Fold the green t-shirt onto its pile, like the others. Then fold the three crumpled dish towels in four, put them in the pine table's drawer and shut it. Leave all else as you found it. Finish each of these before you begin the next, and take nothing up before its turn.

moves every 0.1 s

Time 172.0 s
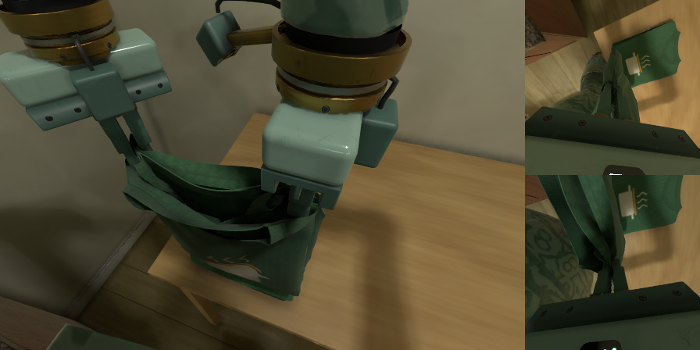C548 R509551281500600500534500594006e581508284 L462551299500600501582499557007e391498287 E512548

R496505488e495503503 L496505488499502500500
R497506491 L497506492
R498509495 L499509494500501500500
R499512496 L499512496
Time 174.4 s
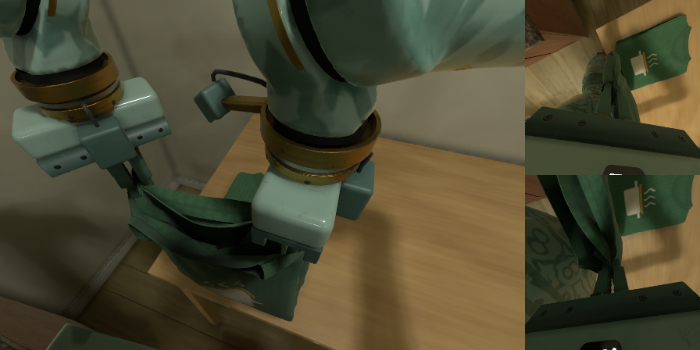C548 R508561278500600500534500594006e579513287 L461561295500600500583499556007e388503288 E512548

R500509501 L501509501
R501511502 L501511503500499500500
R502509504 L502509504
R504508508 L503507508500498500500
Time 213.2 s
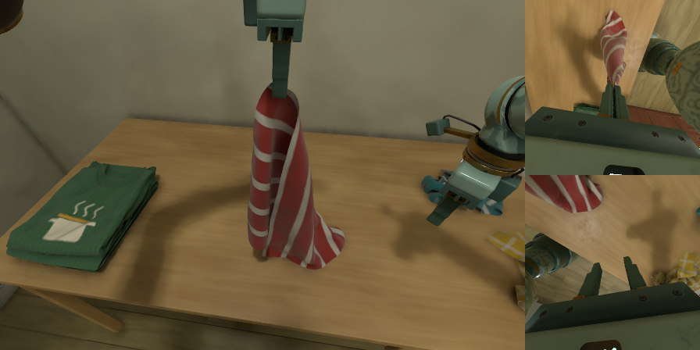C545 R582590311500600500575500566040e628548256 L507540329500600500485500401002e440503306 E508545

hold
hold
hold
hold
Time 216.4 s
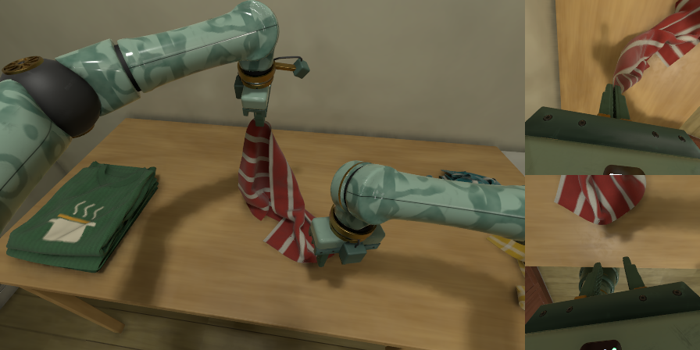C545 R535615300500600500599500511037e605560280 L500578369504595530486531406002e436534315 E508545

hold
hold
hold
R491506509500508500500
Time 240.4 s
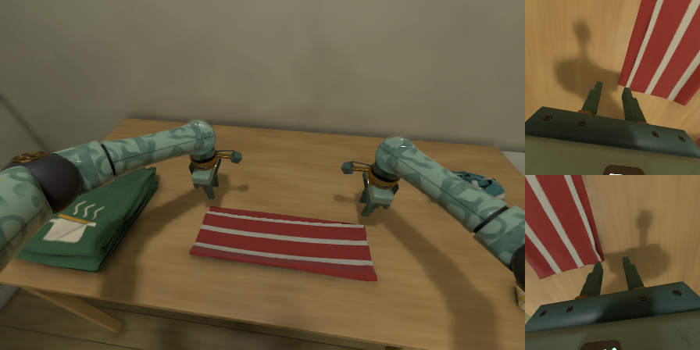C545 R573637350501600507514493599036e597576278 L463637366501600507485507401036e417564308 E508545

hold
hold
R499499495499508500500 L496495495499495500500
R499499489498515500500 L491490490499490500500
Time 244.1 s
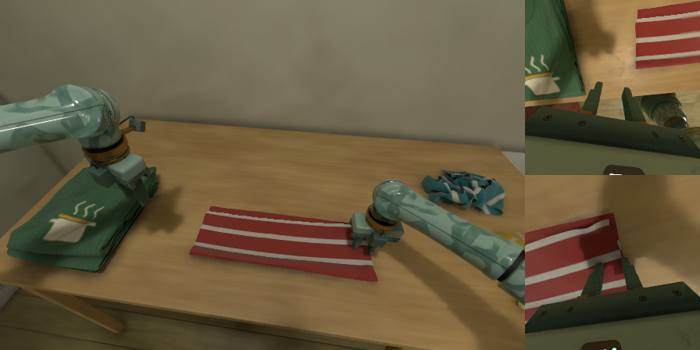C545 R570652326500600500599500486033e606583265 L431603331500600500588500453036e376542283 E508545

R499502500
R497502500500500500490
R496502500
R495502500500500501491
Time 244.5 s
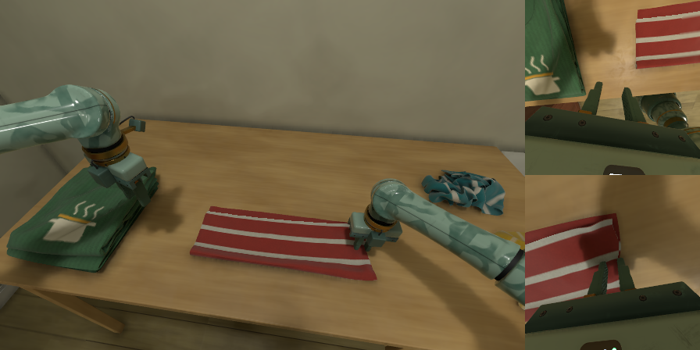C545 R569652326501600500599499486010e606583265 L431603331500600500588500453036e376542283 E508545

R495502500
R496502500500500500495
R496502500500500500495
R496502500
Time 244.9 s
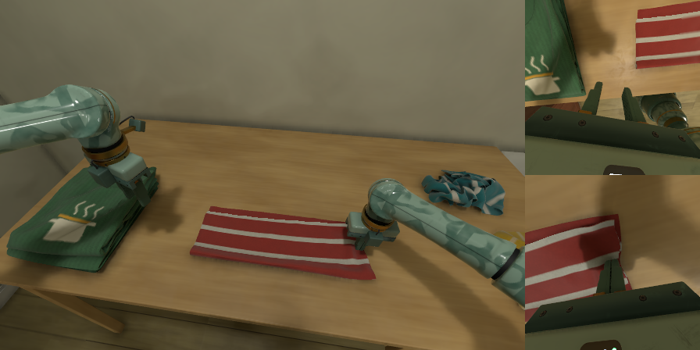C545 R567652327500600500599500485000e605584266 L431603331500600500588500453036e376542283 E508545

R497502500
hold
hold
hold
hold
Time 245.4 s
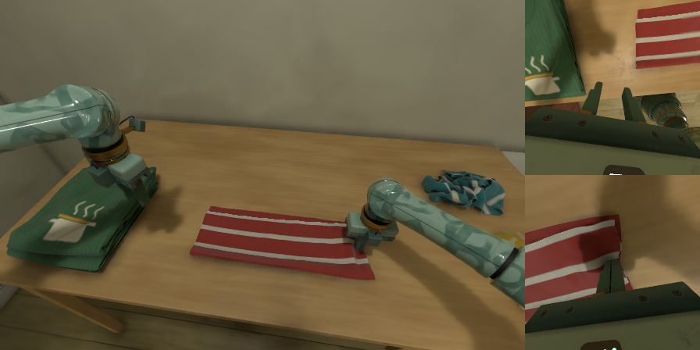C545 R567652327500600500599500485000e605584266 L431603331500600500588500453036e376542283 E508545

R501502499500500500515
R502502499500500500528
R503502499
R504502498500500500509
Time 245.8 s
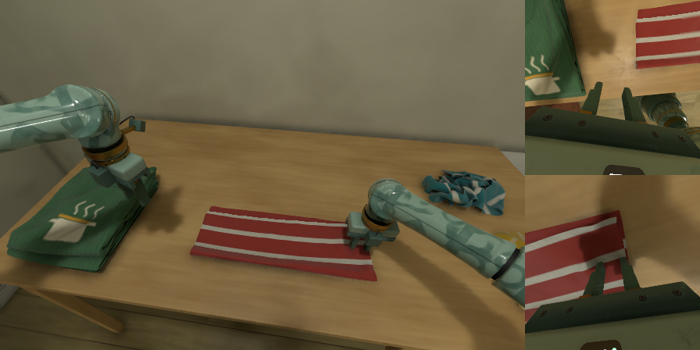C545 R568652327500600500599500485037e605584266 L431603331500600500588500453036e376542283 E508545

R505502498
R504502499500500500503
R503502499
R503502499
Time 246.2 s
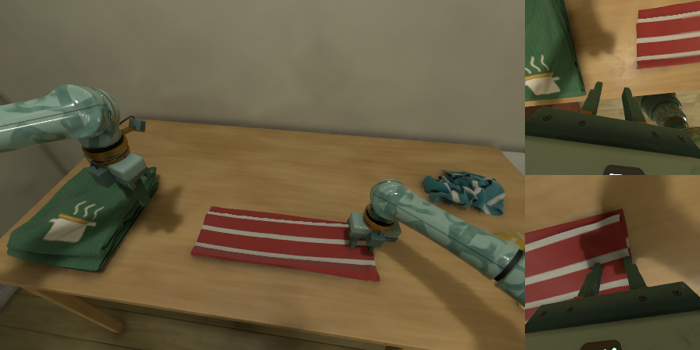C545 R568652326500600500599500485040e606584265 L431603331500600500588500453036e376542283 E508545

hold
R502503499
R502504499
R502505499499500499500
hold
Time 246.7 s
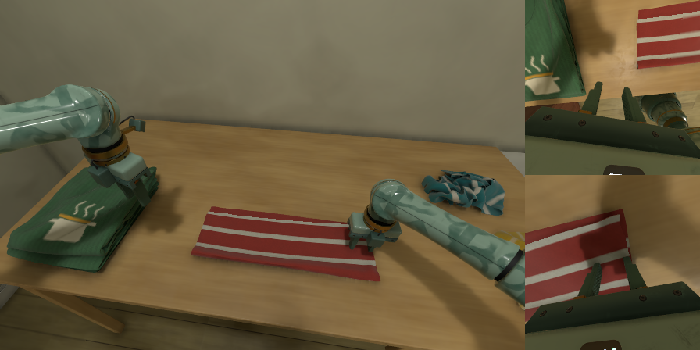C545 R569652327501600500599499485040e605584266 L431603331500600500588500453036e376542283 E508545

hold
R501505499500500500495
R501505499500500500490
R500505499
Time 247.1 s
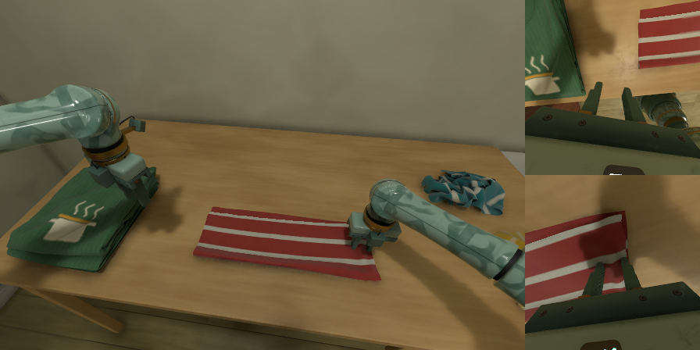C545 R569652327501600500599499485030e605584266 L431603331500600500588500453036e376542283 E508545

R499505499500500500493
R498505500
R498505500500500500494
R497505499
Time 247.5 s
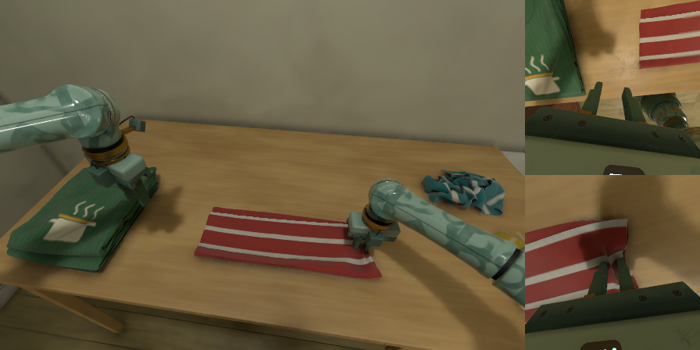C545 R568652327501600500599499485018e605584266 L431603331500600500588500453036e376542283 E508545

R497505499500500500493
hold
R498505499499500501496
R497505499
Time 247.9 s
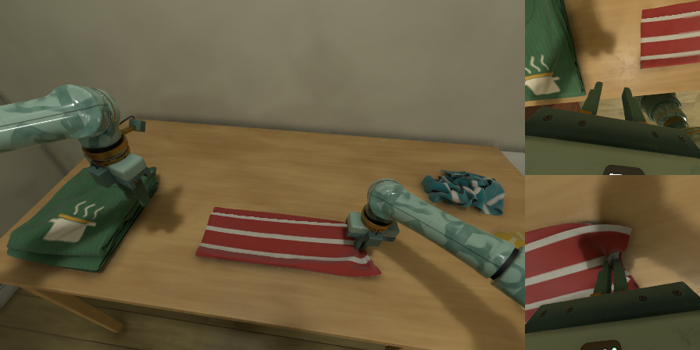C545 R568652327501600500599499485006e605584266 L431603331500600500588500453036e376542283 E508545

R497505499500500500495
R497505499
R497505499
hold
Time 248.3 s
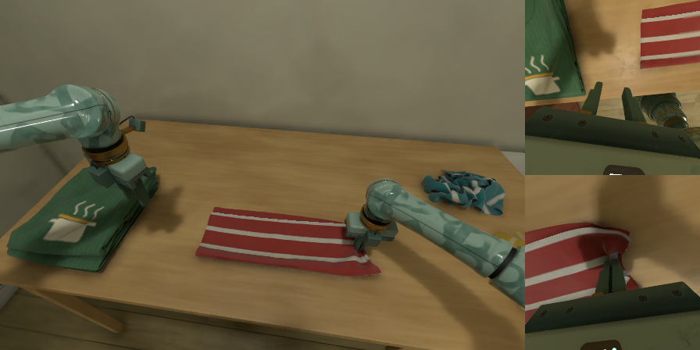C545 R567652327502600500599498485002e604584267 L431603331500600500588500453036e376542283 E508545

hold
hold
R497494499
R495483499500500502500
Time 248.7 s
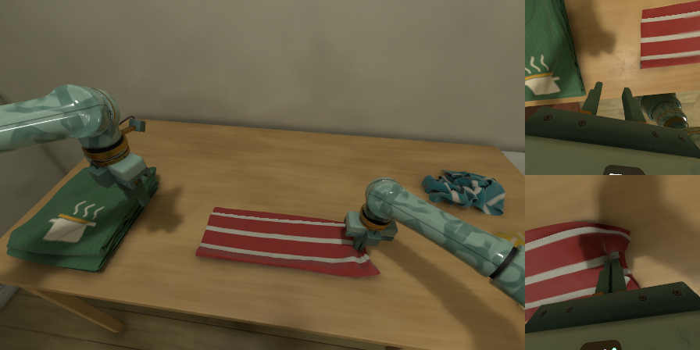C545 R566650327501600500599499485002e604584266 L431603331500600500588500453036e376542283 E508545

R495474501
R494472500
R493473501
R490474502
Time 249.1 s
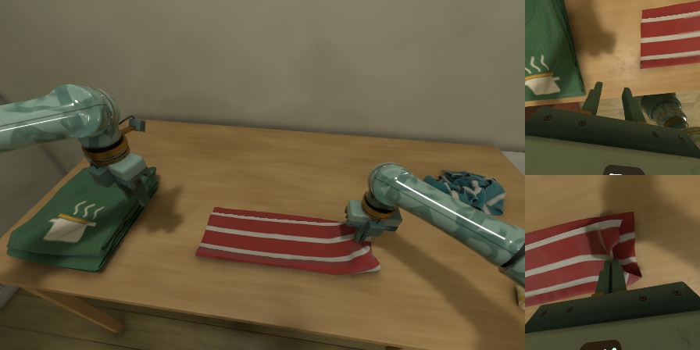C545 R564639327500600501599500485002e606579268 L431603331500600500588500453036e376542283 E508545

R487474502
R485474502
R483475502
R481475502
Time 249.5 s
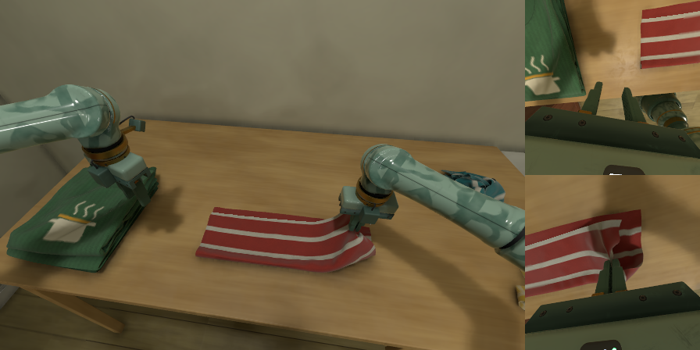C545 R557628328501600501599499485002e605574273 L431603331500600500588500453036e376542283 E508545

R478476503
R478478503
R485486501
R495494500
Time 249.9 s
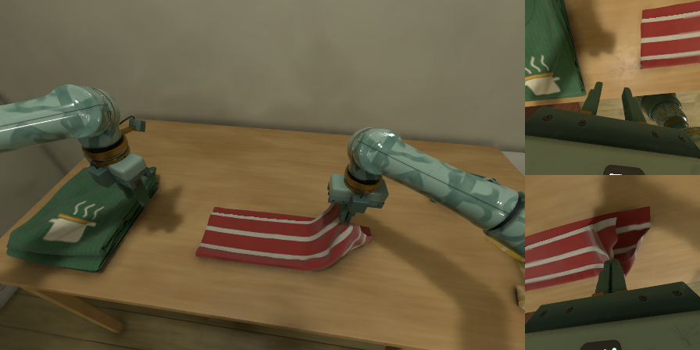C545 R550620329501600500599499485002e602570278 L431603331500600500588500453036e376542283 E508545

hold
R500500500500500501500
R500500500
hold
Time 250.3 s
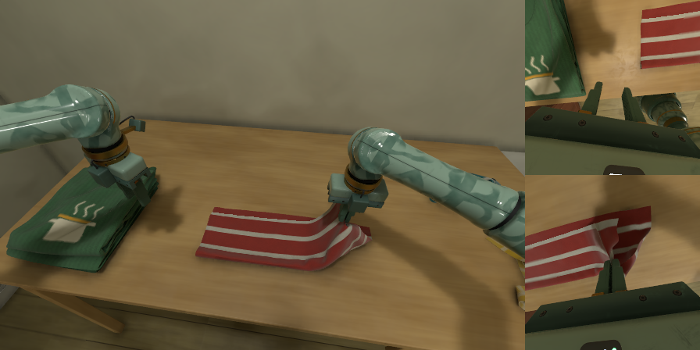C545 R550620329500600500599500485002e601570278 L431603331500600500588500453036e376542283 E508545

hold
hold
R508511498
R516523497500500501500
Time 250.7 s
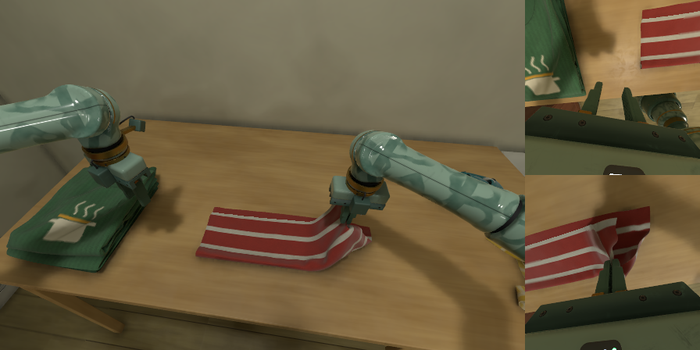C545 R552624329500600500599500485002e602571277 L431603331500600500588500453036e376542283 E508545

R519527497500500503500
R518525497
R517524497501500502500
R516522497501500502500
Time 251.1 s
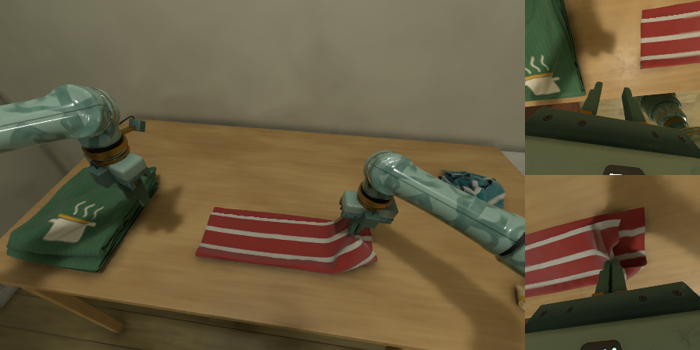C545 R559634328496600500599504485002e606576271 L431603331500600500588500453036e376542283 E508545

R514520497501500503500
R513518497501500503500
R512518498501500503500
R511517498500500503500
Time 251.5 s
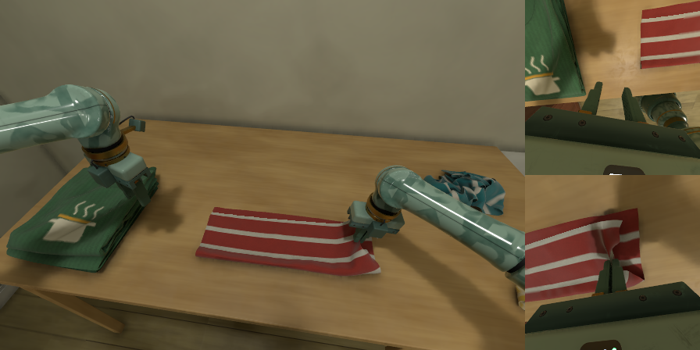C545 R565643327492600501599508485002e608580266 L431603331500600500588500453036e376542283 E508545

R510516498501500503500
R508515498501500504500
R508512498
R507507499501500502510
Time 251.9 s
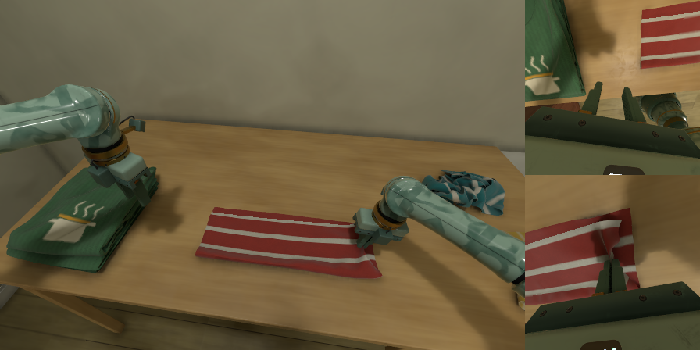C545 R568648326487599502598513486002e609583262 L431603331500600500588500453036e376542283 E508545

R506503499500500501506
R506501499500500500511
R505499499500500498500
R504499499500500497516
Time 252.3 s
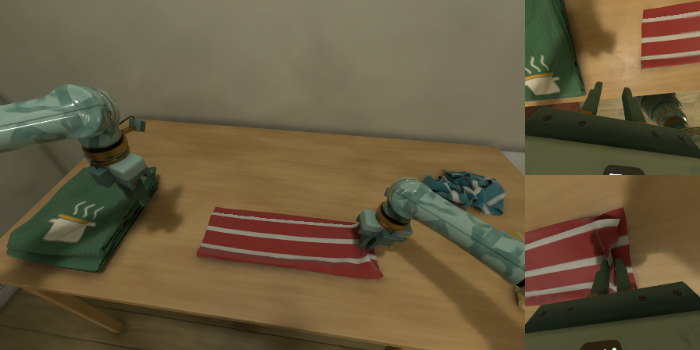C545 R570649326488599502598512485012e610583261 L431603331500600500588500453036e376542283 E508545

R504499499500500497500
R506500499499500497519
R511500498499500497500
R514499498500500496503
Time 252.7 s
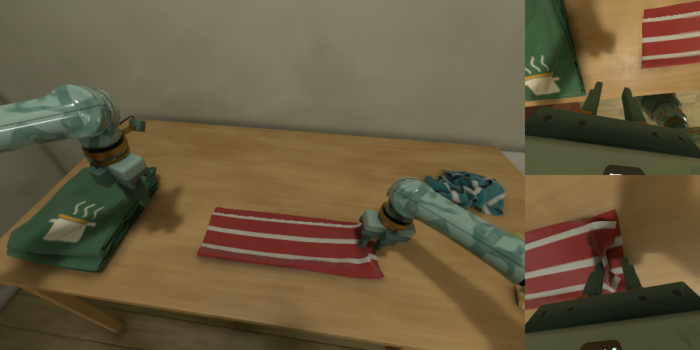C545 R574649326493600501599507485034e610582262 L431603331500600500588500453036e376542283 E508545

R514499497500500496500
R513498497499500497500
R508497498499500498500
R503496500500500498504
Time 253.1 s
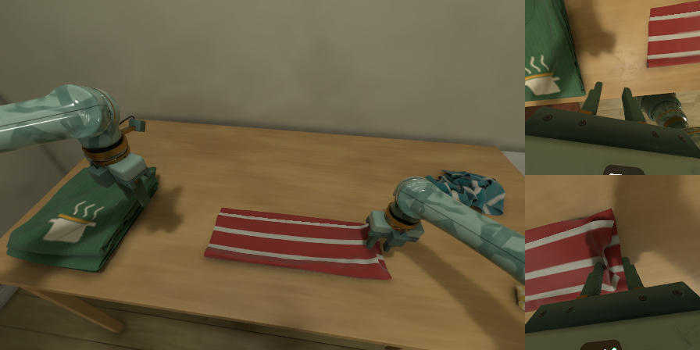C545 R578648325497600500599503485039e612581261 L431603331500600500588500453036e376542283 E508545

R499493500
R498491500500500499500
R497489500
R496488500
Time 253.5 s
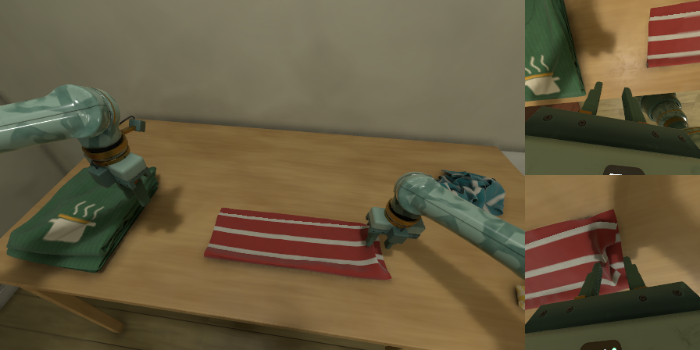C545 R577644325498600500599502485038e612579261 L431603331500600500588500453036e376542283 E508545

R498492500
hold
hold
hold
R501505500500500500513
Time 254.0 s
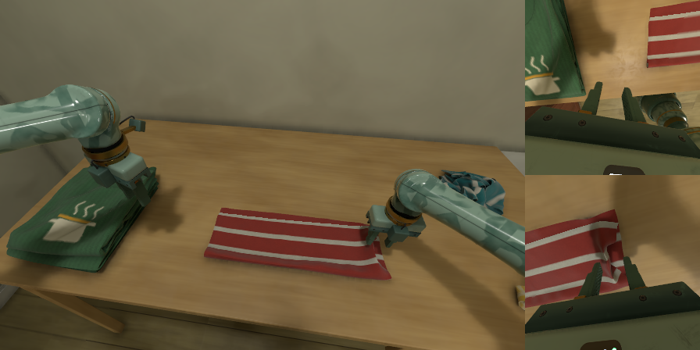C545 R577643325498600500599502485038e613578262 L431603331500600500588500453036e376542283 E508545

R502511501500500499519
R502513500
R502512500
R501512500
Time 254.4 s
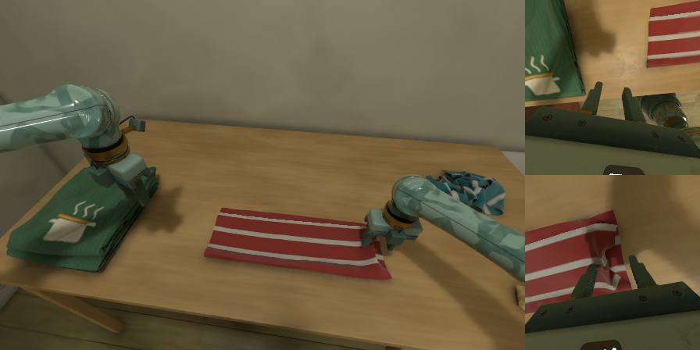C545 R578648325499600500599501485057e611580262 L431603331500600500588500453036e376542283 E508545

R501511500
R500510499
R500508499
R500505499
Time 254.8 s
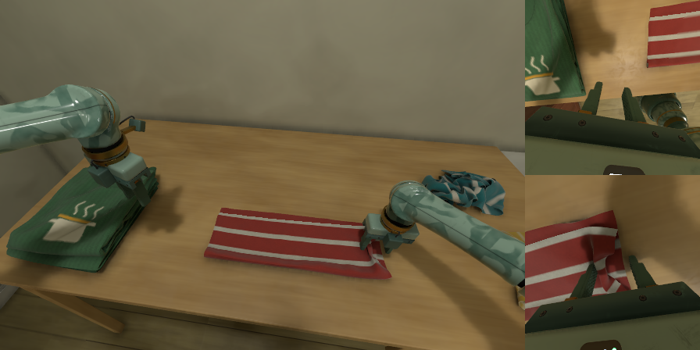C545 R578652326499600500599501485057e610582262 L431603331500600500588500453036e376542283 E508545

hold
hold
R500503499499500500494
R498503499
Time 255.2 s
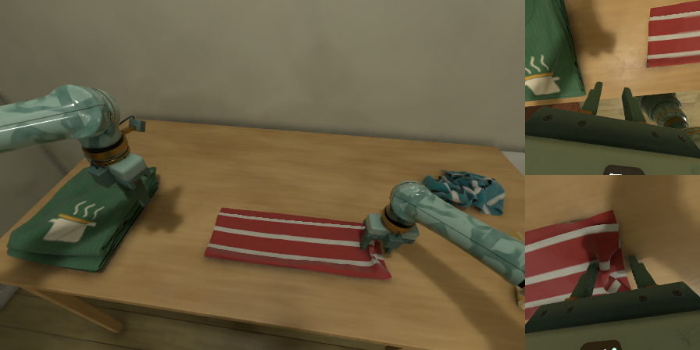C545 R578652326498600500599502485051e610582262 L431603331500600500588500453036e376542283 E508545

R498503500500500499494
R497503500
R497503500500500499494
R496503500
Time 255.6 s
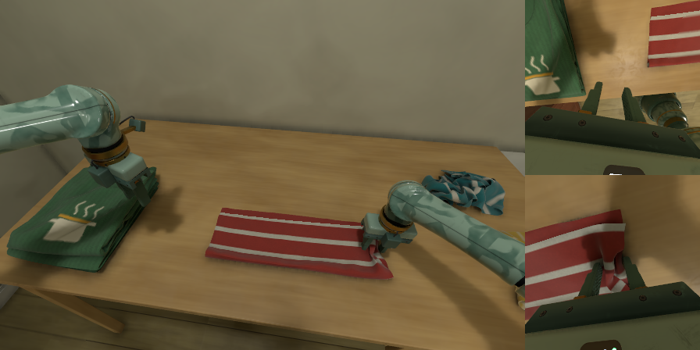C545 R577652326498600501599502485039e610582262 L431603331500600500588500453036e376542283 E508545

R496503499500500500494
R495503499
R496503499
hold
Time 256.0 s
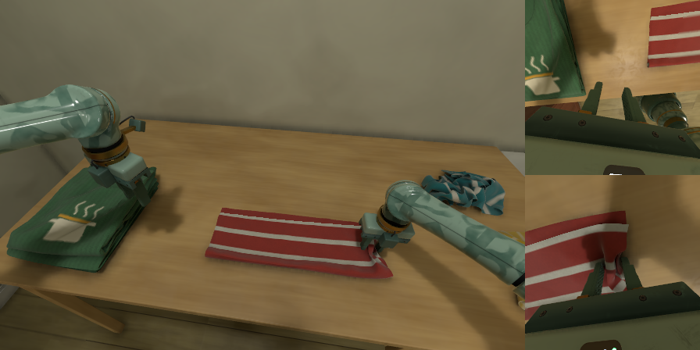C545 R575652326498600501599502485033e609583262 L431603331500600500588500453036e376542283 E508545

hold
hold
R497503499499500501492
R495503500499500501490
R495503500500500501490
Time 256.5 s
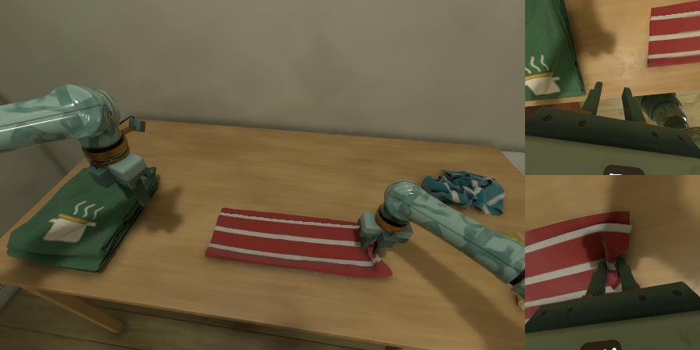C545 R574652326497600500599503485022e609583263 L431603331500600500588500453036e376542283 E508545

R495503500500500501490
R495503499500500502491
R494504499500500502493
R494504500500500501494
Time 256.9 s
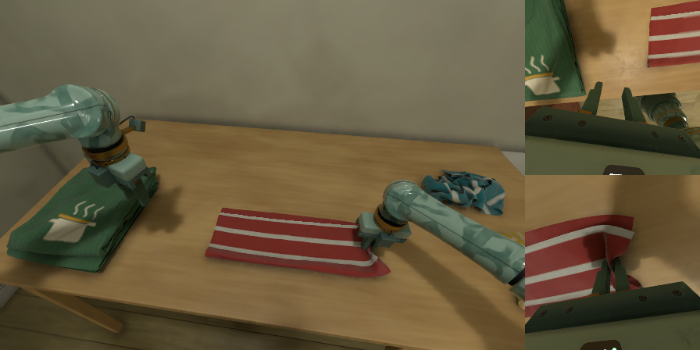C545 R573652327495600501599505485010e608583263 L431603331500600500588500453036e376542283 E508545

R494503500500499501495
hold
R498504499500500500500
hold
hold
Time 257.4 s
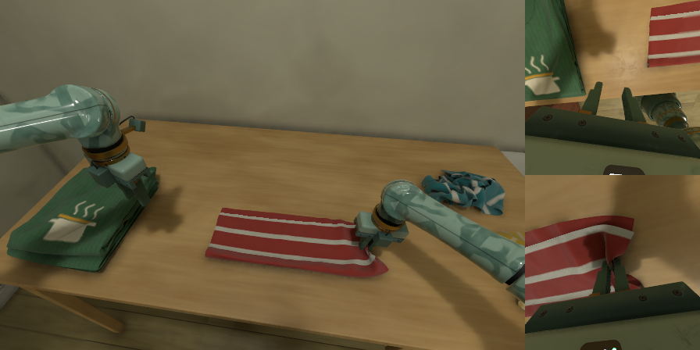C545 R571652327494600501599506486008e608584263 L431603331500600500588500453036e376542283 E508545

R498494499
R497484499499500499500
R497478500499500498500
R495475500500500498500
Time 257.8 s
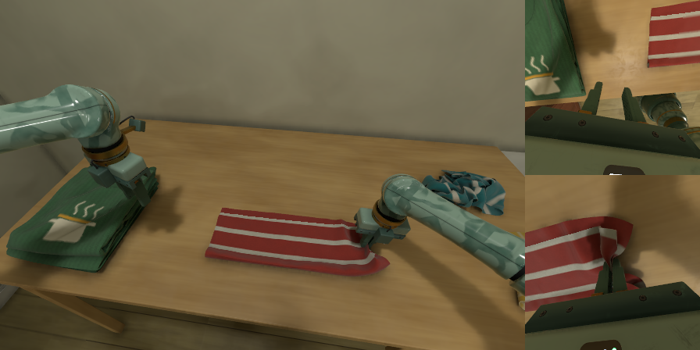C545 R570646327495600500599505485004e609581264 L431603331500600500588500453036e376542283 E508545

R494475500500500498500
R492475501500500498490
R489476502
R486475502499500499500
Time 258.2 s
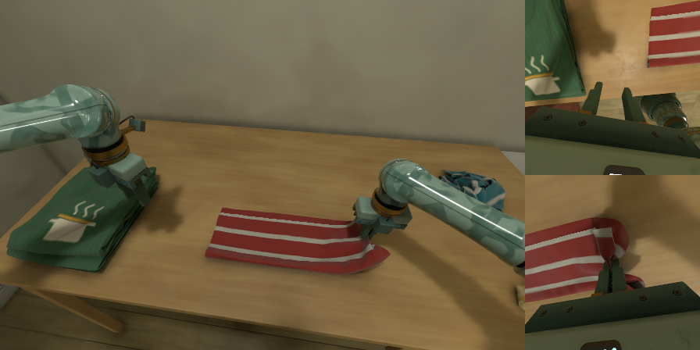C545 R567636327498600501599502485003e609577267 L431603331500600500588500453036e376542283 E508545

R484475502
R481474502
R480475503500500499500
R480476503
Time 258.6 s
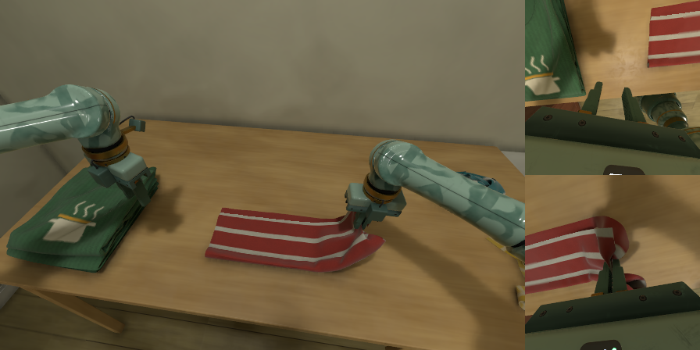C545 R559625328499600500599501485003e607572273 L431603331500600500588500453036e376542283 E508545

R486485501
R495495500
hold
hold
